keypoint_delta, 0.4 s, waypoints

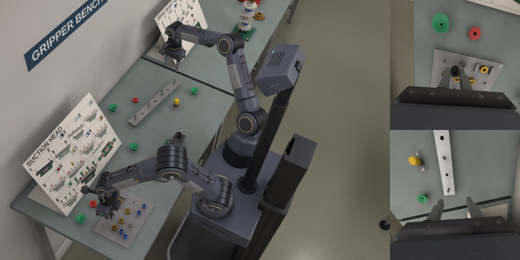R 52 1439 1565, 1 100 0, -83 0 56, 56. L -163 1509 766, 0 100 0, 30 1 95, 21. Base. Camera 1571, 9 77 63, 99 -12 0

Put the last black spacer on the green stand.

R500500500 L582457608499499491504500509 B500500500
